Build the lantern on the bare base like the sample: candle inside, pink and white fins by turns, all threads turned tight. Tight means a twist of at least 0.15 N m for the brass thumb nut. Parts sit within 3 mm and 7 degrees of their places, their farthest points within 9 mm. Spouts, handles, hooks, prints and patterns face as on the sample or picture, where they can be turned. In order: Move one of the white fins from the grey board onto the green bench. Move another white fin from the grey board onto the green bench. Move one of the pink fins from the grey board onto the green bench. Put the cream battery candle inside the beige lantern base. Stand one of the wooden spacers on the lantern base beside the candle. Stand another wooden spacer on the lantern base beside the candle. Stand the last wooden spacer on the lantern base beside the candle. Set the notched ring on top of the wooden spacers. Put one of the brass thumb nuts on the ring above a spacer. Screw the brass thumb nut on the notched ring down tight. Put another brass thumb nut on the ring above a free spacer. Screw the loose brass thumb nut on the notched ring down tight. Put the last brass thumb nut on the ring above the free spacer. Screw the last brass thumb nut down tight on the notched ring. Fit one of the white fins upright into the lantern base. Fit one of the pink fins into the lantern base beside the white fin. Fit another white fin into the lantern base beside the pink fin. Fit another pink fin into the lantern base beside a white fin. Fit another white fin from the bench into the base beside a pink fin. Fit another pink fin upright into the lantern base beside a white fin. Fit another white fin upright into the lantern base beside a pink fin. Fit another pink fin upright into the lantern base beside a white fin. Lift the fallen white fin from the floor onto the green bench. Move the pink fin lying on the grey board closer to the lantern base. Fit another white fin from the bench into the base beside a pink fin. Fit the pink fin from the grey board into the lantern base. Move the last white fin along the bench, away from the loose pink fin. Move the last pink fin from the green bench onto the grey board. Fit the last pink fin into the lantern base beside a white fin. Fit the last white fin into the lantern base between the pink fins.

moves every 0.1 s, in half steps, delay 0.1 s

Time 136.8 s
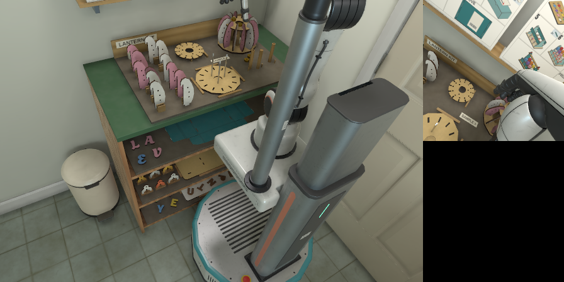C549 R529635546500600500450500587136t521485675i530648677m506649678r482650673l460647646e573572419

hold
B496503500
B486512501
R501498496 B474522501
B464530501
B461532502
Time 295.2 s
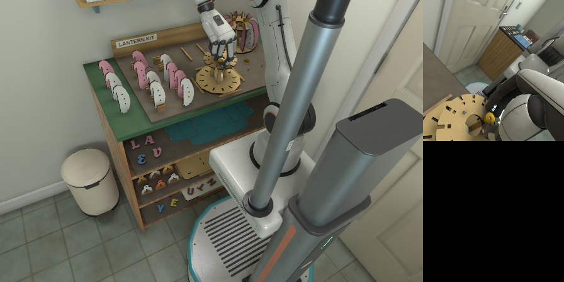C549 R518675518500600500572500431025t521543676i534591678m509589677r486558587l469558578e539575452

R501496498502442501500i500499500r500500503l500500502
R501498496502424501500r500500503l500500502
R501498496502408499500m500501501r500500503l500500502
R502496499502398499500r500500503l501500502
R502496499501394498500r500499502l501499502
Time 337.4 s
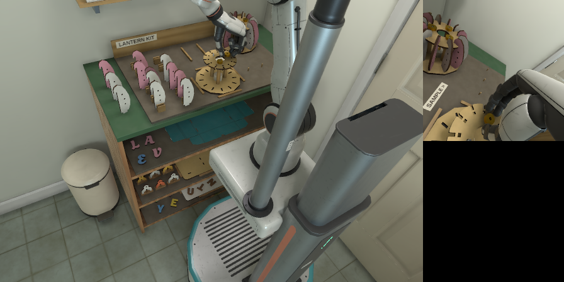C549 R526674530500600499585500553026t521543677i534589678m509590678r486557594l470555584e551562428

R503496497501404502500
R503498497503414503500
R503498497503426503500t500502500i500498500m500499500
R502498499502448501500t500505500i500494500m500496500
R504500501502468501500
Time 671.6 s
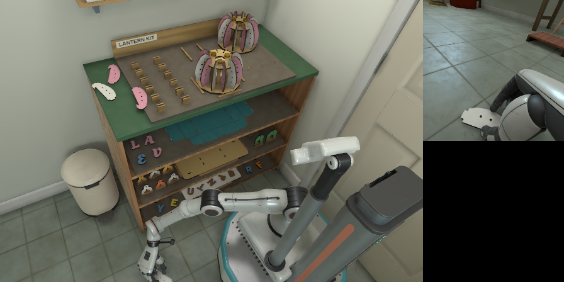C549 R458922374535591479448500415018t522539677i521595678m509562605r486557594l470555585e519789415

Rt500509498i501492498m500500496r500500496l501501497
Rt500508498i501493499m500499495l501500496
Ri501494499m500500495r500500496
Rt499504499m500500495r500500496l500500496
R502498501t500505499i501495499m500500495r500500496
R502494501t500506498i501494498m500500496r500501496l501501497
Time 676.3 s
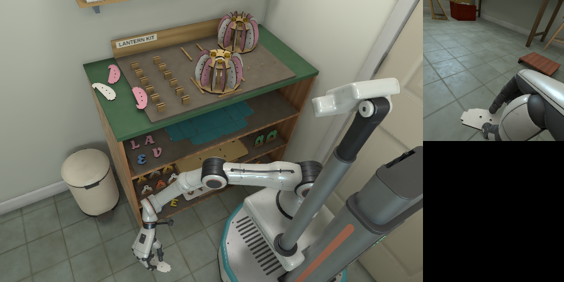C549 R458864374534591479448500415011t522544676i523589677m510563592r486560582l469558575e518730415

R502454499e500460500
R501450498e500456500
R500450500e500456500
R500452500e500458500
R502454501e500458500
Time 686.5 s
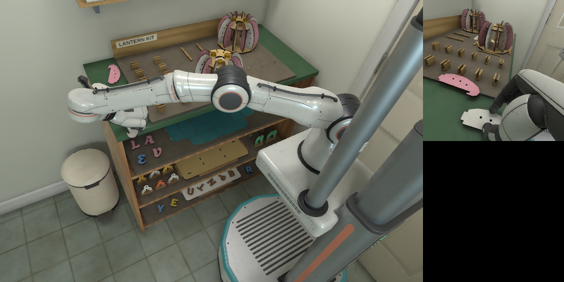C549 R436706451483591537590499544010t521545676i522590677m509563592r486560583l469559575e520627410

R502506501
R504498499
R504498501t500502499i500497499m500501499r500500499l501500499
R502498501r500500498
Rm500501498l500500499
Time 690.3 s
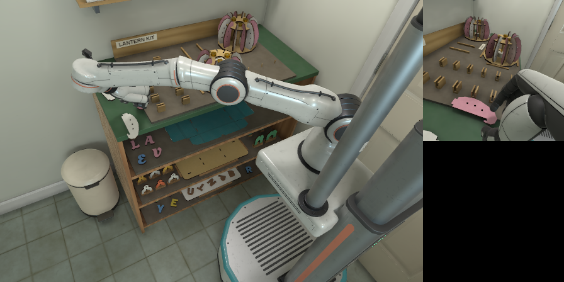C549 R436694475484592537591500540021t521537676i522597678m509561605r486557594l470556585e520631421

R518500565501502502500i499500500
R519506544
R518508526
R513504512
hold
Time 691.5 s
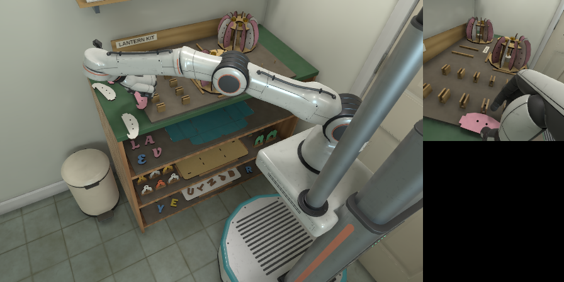C549 R439697486484591538592500540022t521536676i521597678m509562605r486557594l470556585e522626426

R505508497
R505510497
R504510499
R504510499
R502508501
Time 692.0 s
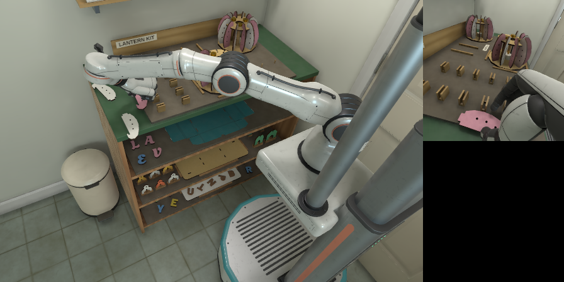C549 R439700486484591538592500540022t521536676i521597678m509562605r486557594l470556585e522626426

R502508501
R504508499
R504508499
R502506499
R502506499
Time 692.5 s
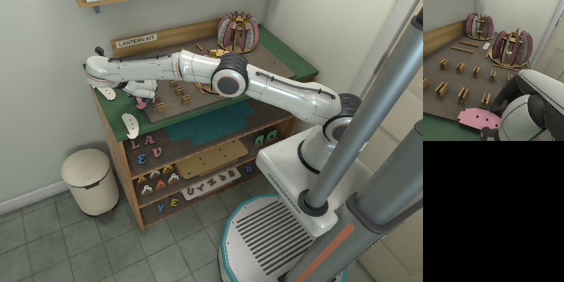C549 R439703486484591538592500540022t521536676i521597678m509562605r486557594l470556585e522628426

R502506499
R504506499
R504506499
R502498499
hold
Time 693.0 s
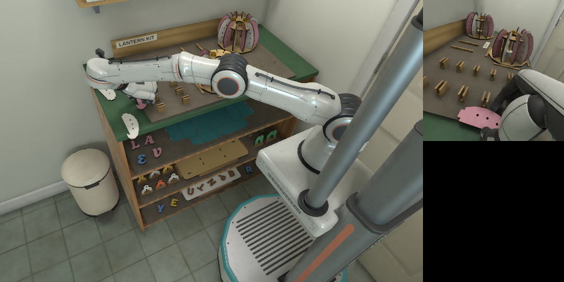C549 R439704486484591538592500540022t521536676i521597678m509562605r486557594l470556585e521628426

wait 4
R504498501t500501500i500498500
Rt500504500i500495500
hold
Ri500495500
Ri500497499r500500499l500500499
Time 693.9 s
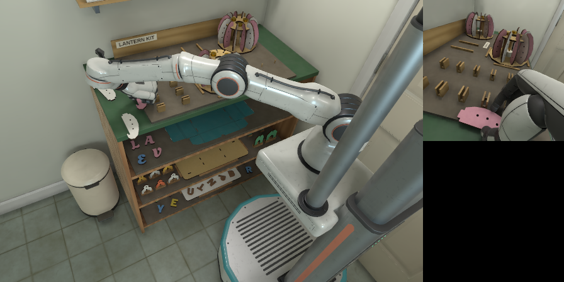C549 R439704486484591538592500540019t521538676i522595679m509562605r486557594l470556585e521628426

Rt500504499i500494498m500500497r500500497l500500497
Rm500500495r500500496l500500496
Rt500506499i500494499r500500496
Rt500506499i501494499m500500495r500500496l501501496
R502498499t500506499m500500496r500500496
R502496499t500505499i501495499m500500496r500500496l501501497
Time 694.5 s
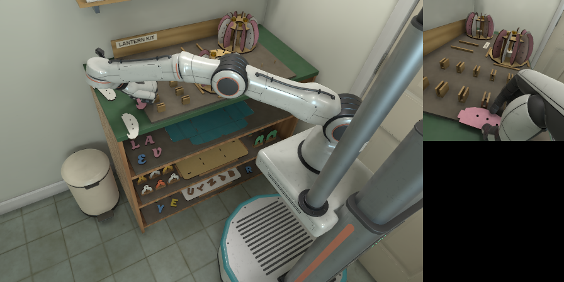C549 R439704486484591538592500540010t522544675i522588677m509562599r486557589l470556580e521628426

R502490499t500505499i501494499m500500496r500501496l500501497
R504484499t500503499i500497499m500500496r500501496l500501497
R504480499t499500500i499500500m500500496r500501496l500501497
R504482499m500501497r499501498l500501498
R502486501r499502499
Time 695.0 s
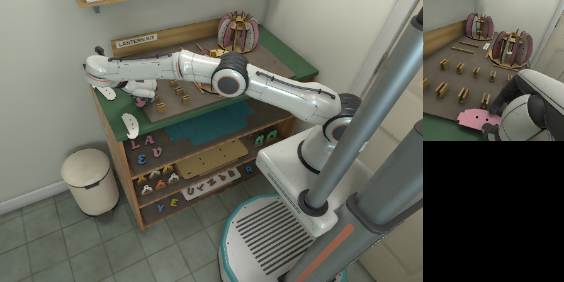C549 R439701486484591538592500540010t522543676i522588677m509562593r486558583l469558575e522626426

Rt500503500i500498500
Rt501504499i501496499
Rt500499501i500502501m499499512r500498510l501497509
R504498499t500501501i500499501m499499514r500497512l501497510
Rr500498510l501498509
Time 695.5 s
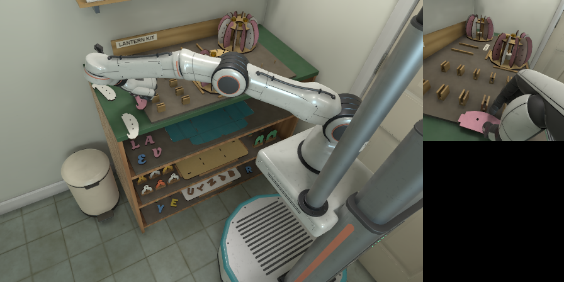C549 R439700486484591538592500540008t521545676i522588677m509562597r486558587l470556579e522627426

Rt500504500i500496500
Rt500504500i500495500m500500501
Rt500504500
Rt500503500i500496500
Rt500504500i501495500
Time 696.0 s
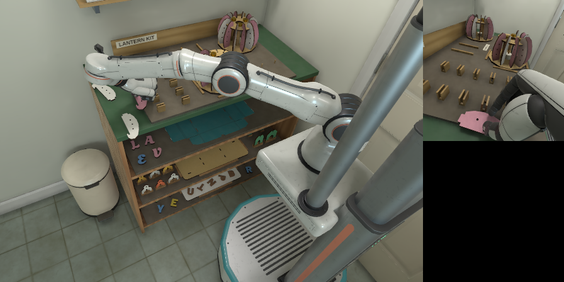C549 R439700486484591538592500540001t522550676i522582678m509562605r486557594l470556585e522627426

hold
Rt500504500i501495500
Rt499504500i500495500
Rt500499500i500499500
R500500500500504500500t500492500i499510499
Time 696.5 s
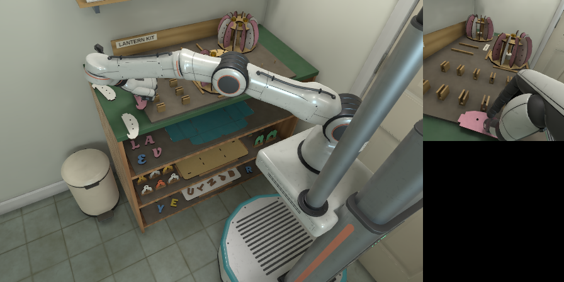C549 R439700486484591538592500540000t521555676i523576679m509562605r486557594l470556585e522627426

R498502501500508500500t500486500i498516499
R500504500t500485500i498518500
R502502501499502502500
hold
hold
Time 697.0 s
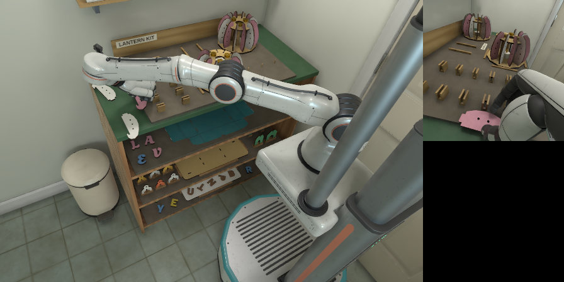C549 R438701487485591538593501536018t521538676i522594678m509562606r486557594l470556585e521634427

R502502499
R502508499
R504510499
R504508499
hold
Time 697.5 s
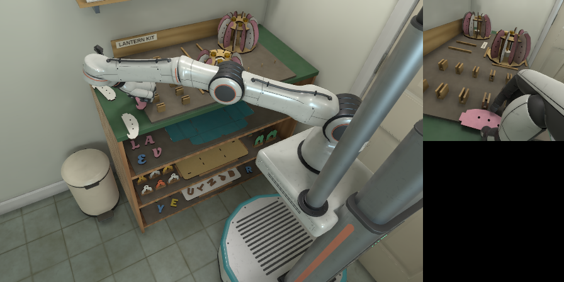C549 R438703487485591538593501536020t521537676i522595678m509562606r486557594l470556585e520635427

R505500497i500501500
hold
hold
Rt500501500i500499500
Rt500504500i500495500m499500500
hold
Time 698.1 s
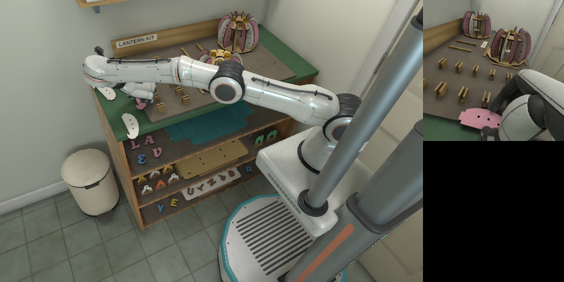C549 R439703487485591538593501536019t521538676i522594678m509562606r486557594l470556585e520634427

Rt500504500i500495500
Rt500504500i500495500
Ri500495500m501500500
Rt500503500i500494500
Rt500499500i500494500
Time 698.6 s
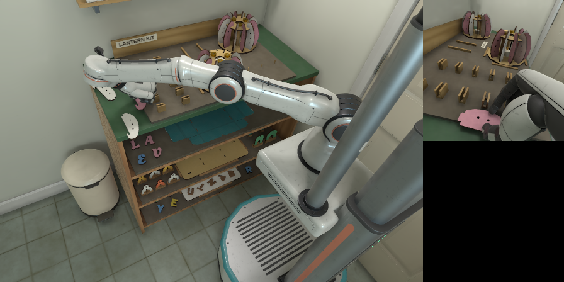C549 R439703487485591538593501536010t522543676i522587678m509562605r486557594l470556585e520634427

Rt499500500i500498500
Rt500505499i500495498m500500499r500500499l500500499
Rt501511498i501491497m500499495r500500496l500500496
Rt501514497i502488496l501500496
Rm500500495r500500496l501501496
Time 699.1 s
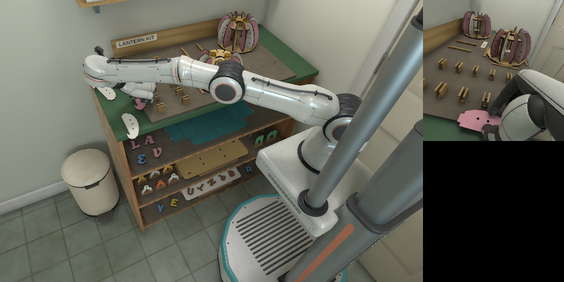C549 R439703487485591538593501536010t521542677i522585678m509562603r486557592l470556582e520634427

Rm500500495r500500496l501501496
Rr500501496
Rt501513496i501488496m500500496r500501496l501501497
Rt501510497i501491497m500500496r500501496l500501497
Rm500500496r500501496l500501497
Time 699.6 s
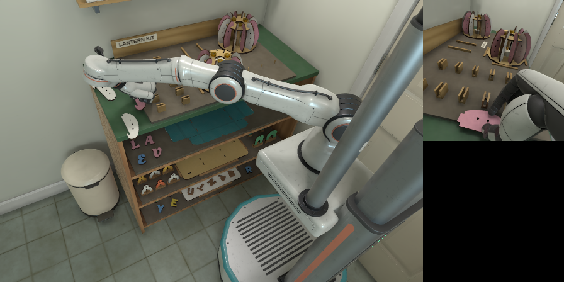C549 R439703487484591538593501536010t521543677i522585678m509562596r486557586l470557577e520634427

Rt500506498i500495498m500500496r500501496l500501497
Rm500501497r500502498l500501498
hold
Rm500501500l500500501
R504498501i501494499r499501500
R504496501
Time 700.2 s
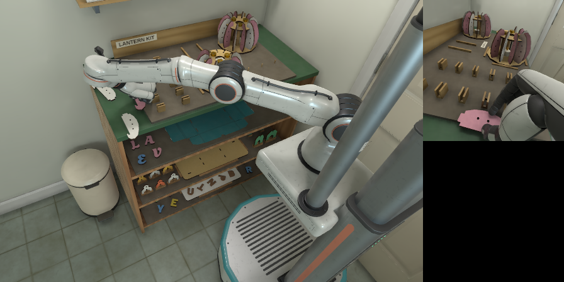C549 R439703487485591538593501536011t521542676i522585678m509563592r486560582l469559574e520634427

R506494502
R508490502
R506486500
R504482499
R504480499
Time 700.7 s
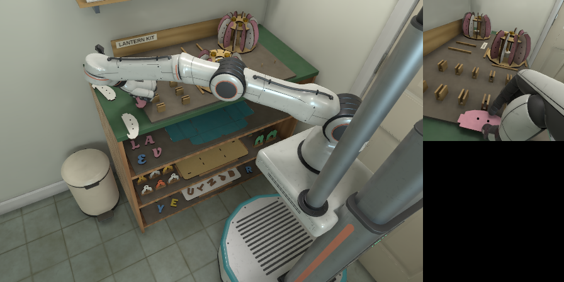C549 R439701487485591538593501536011t521543676i522585679m509563592r485560582l469559575e521631427

R504478499
R502484499
R502492499
hold
hold
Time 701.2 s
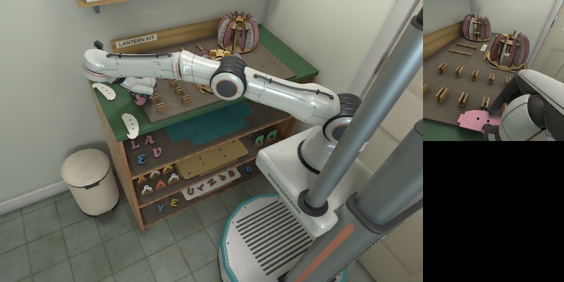C549 R439698487485591538593501536011t521543676i522586679m509563592r485560582l469559575e521631427

R503486497
R503472495
R509454490
R519448484
R532456480t501507499i501494498
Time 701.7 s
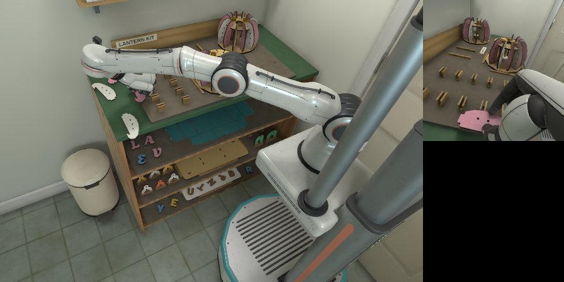C549 R440690485484591538593501536011t521543676i522586679m509563592r485560582l469559575e523623426

R546472477t501508498i501492497l501500499
R557482474501498498500t501508499i501493498m500500499r500501499
R565490472t501509498i501492497r500501498
R574496470t501510498i501491497m500501498l500501499
R576500471t501511497i501489497r500501498
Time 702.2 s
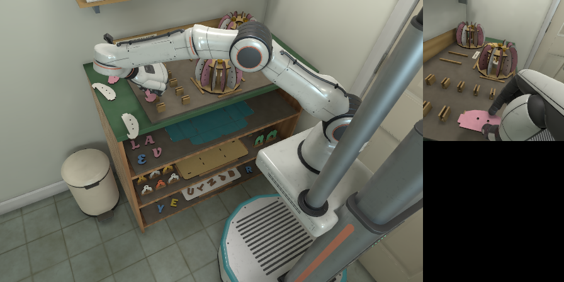C549 R455687479484591538593501538011t521543677i522586678m510563591r486561581l469559573e534598422

R576500471t501513497i501488497
R578502473i502487496m500500499l500500499
R575510476499500498500
R567520483
R551534487l501500500
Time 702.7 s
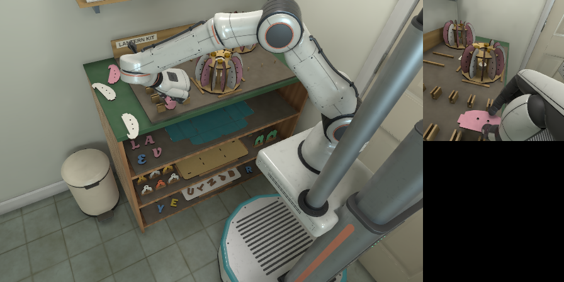C549 R474689472483591538592501539011t521542677i522585678m510564589r486561580l468560572e546583418

R529544493
R511548497t501512497i501489497
R504540499t501513496
R502526501501500498500t501512497i501490497
Rt501513497i502488496
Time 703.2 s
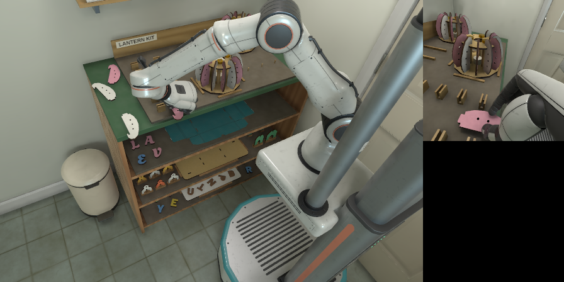C549 R478700471485591538592499538011t521543677i522586679m510564589r486561580l469560572e544586418

R502500499t501509498i501491497
Rt501506498i501494498
Rm500499501r500500501l501499501
R502500501m500499502r500499502l501499502
R501504502
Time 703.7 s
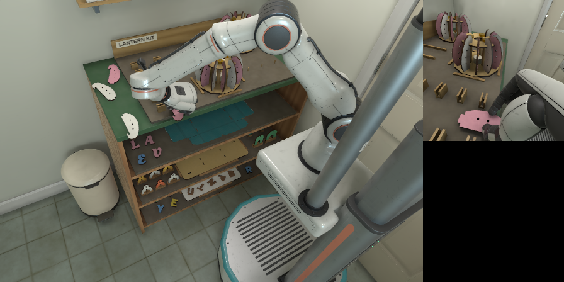C549 R478701471485591538592499538011t521542676i522585678m510563590r486561581l469559573e543586418

R501506504
R501506504
R501508502
R502508501m499500502r500500501
R502508499
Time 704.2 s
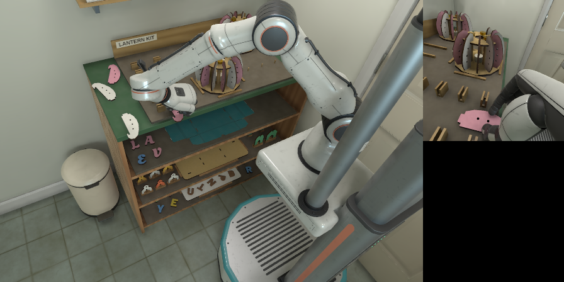C549 R477703472485591538592499538010t521543676i522586678m510563591r486560582l469559574e542587419

R502506499
R502498499t501508499i501492498m500501500r499500499
Rm500501498l500500499
Rr500501498
R504498501m500500498r500501498
Rm500500498r500501498l500501499
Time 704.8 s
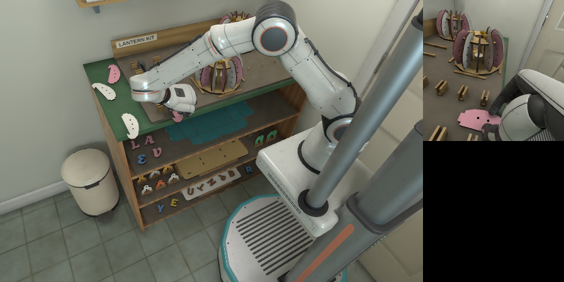C549 R477703472485591538592499538010t522543677i522586679m509564591r486560581l469559573e542587419

hold
Ri501493498
R502498499t500502499i500499499m500498504r500499502l501498503
Rt500495499i499508499m500499506r500497509l502495506
Rt500491500i499513500m500499514r500497512l501497510
Rt500490500i499513500
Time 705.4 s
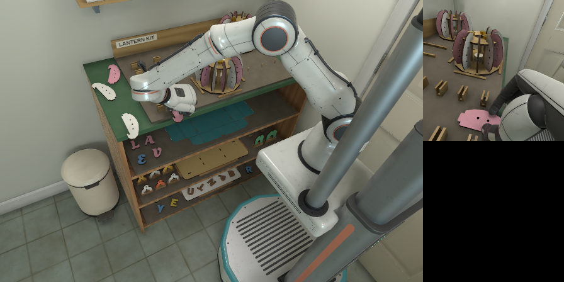C549 R477703472485591538592499538013t522541676i522589678m509562594r486558585l469556577e542587419

Rt500494500r500499506l501500505
Rt500498500i500502500m500500503
Rm500500502l501500502
hold
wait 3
R502494501
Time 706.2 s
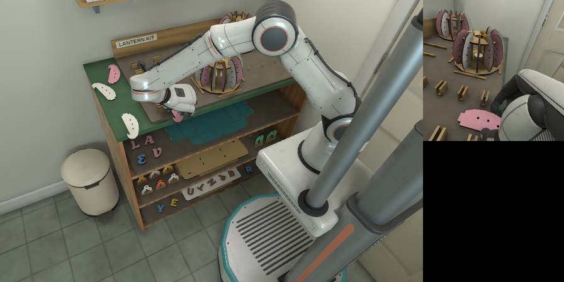C549 R477703472485591538592499538026t521534677i522600678m509562605r486557594l470556585e542587419

R502488501
R502480499
R502470499
R502466501
R502476501
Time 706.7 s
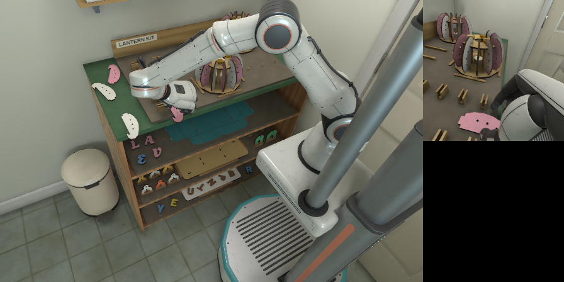C549 R477697472485591538592499538026t521534677i522600678m509562605r486557594l470556585e545585419

hold
hold
hold
R508484492
R511472482499496498500t500497500i500502500
R504478476493478486500t500492500i500507500
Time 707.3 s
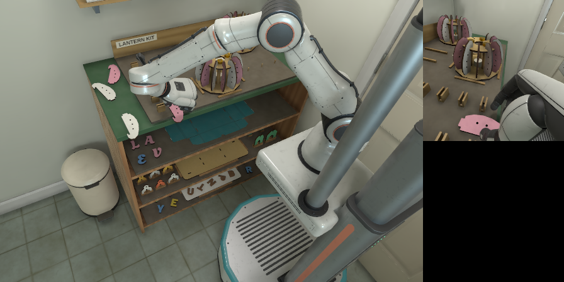C549 R478695471485591538592499539026t521534677i522600678m509562605r486557594l470556585e547583418

R493496473488458474500
R487504472485446465500
R485504471485442463500
R485504471487442463500
R485506469487444463500
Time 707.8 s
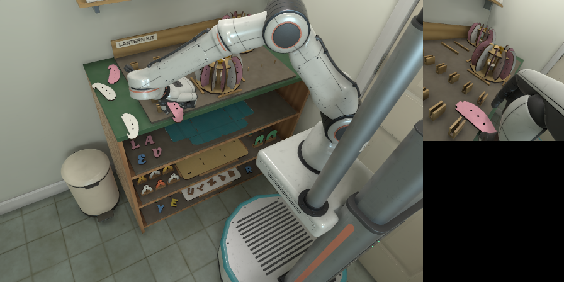C549 R476694463498597523565483575037t521526677i522607678m509562605r486557594l470556585e547582414

R485506469489444462500
R485506469489442462500
R485506469489442462500
R485506469491444463500
R486506467494444461500
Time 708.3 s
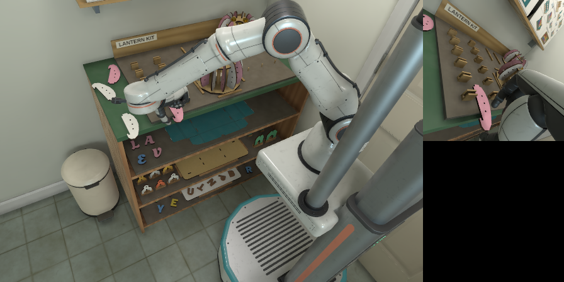C549 R473696454524595519509478597037t521526677i522607678m509562605r486557594l470556585e545584409

R486506467494444461500
R486508467494444459500
R488508468496444460500
R487508465498444460500
R488508466499444458500
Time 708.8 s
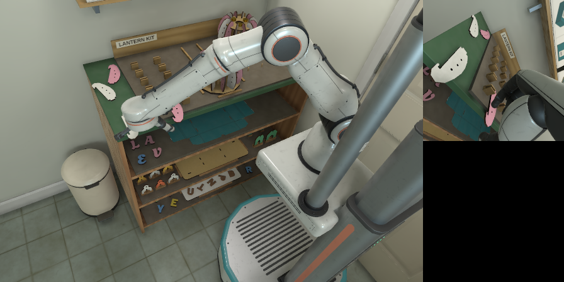C549 R470698446546582535452490587037t521526677i522607678m509562605r486557594l470556585e544585404

R488510466499446458500
R490510468501446459500
R490512468503446459500
R490512466503446457500
R490512466506448456500
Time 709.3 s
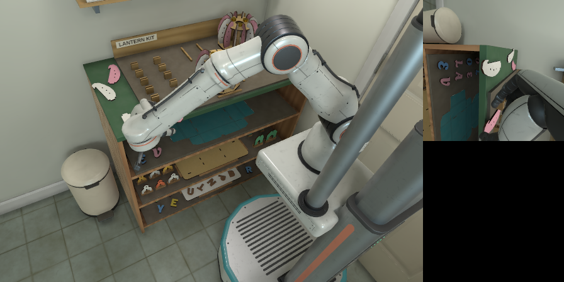C549 R466700439551560562416517552037t521526677i522607678m509562605r486557594l470556585e543587398

R492514469508448456500
R491514471508448456500
R491514471508448455500
R491514471510450455500
R491516471512450456500
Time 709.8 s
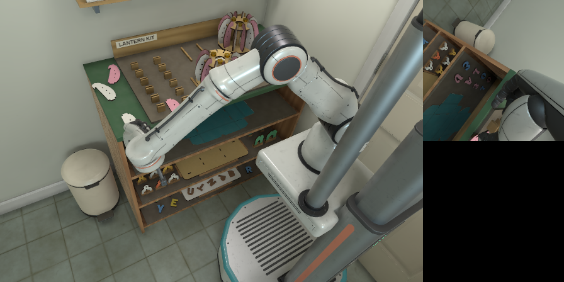C549 R462703431534534588416552513037t521526677i522607678m509562605r486557594l470556585e541590393

R491516473514450456500
R490516477514450456500
R492518477516450455500
R491516479518452455500
R490516477520452456500
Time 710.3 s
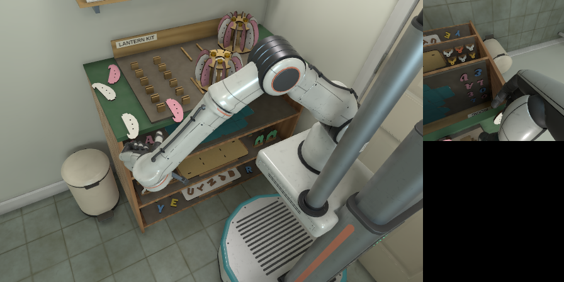C549 R458706425498512599446583489037t521526677i522607678m509562605r486557594l470556585e540593387

R487516478520452456500
R489518480523452454500
R488514482522454458500
R491512487518464465500
R494508490513476476500
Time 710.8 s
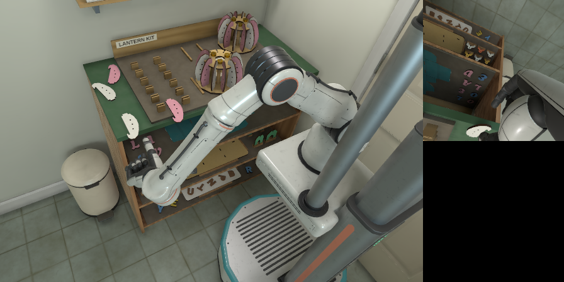C549 R452710418457500590488599494037t521526677i522607678m509562605r486557594l470556585e539596384

R497504495507486488500
hold
hold
hold
hold
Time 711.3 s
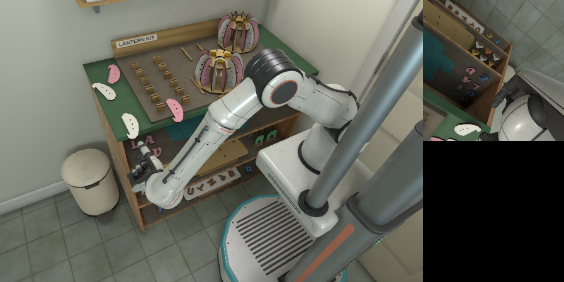C549 R450711417450500586497600498037t521526677i522607678m509562605r486557594l470556585e539596384

R501498502
R499498502
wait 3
Rt500499500i500503500m500500501
Rt500490502i502513502m499501516
Rt500476502i506525502m498514544
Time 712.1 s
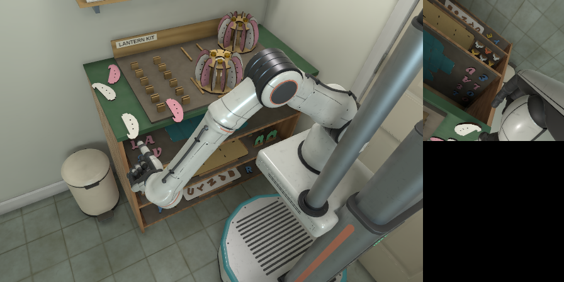C549 R450711417450500587497600498041t521524677i522611679m509562609r486557594l470556585e539597384

Rt500465499i507535499m498553566
Rt501471497i508524498m501582554
Rt500481496i507515497m502562527
Rt500491498i505506498m502535503
Rm501515500
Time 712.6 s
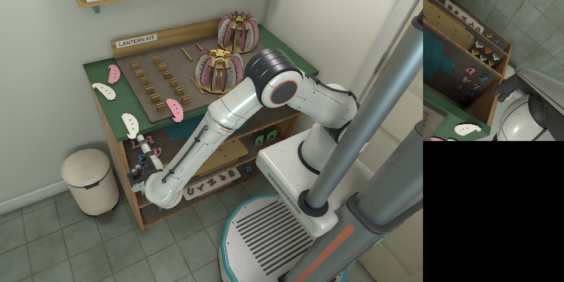C549 R450711417450500587497600498136t521486675i533647677m509639678r486557594l470556585e539597384

hold
Ri500501500
Rt500509502i500493501m500496500
R501498502t500514502i500487502m500489500
R501498504t500517502i500486501m500489500
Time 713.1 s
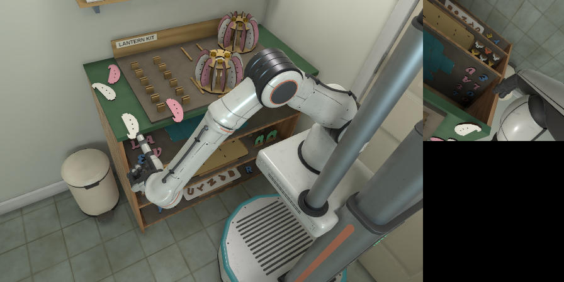C549 R450711417450500587497600498130t522491677i534641678m509644678r486557594l470556585e539596384

Rt500512500i500488500m500488500
R501498504t500510500i500490500m500489500
R499498504t500509500i500490500m500488500
R499500504t500511500i500489500m500488500
R499500504t500510500i500490500m500488500
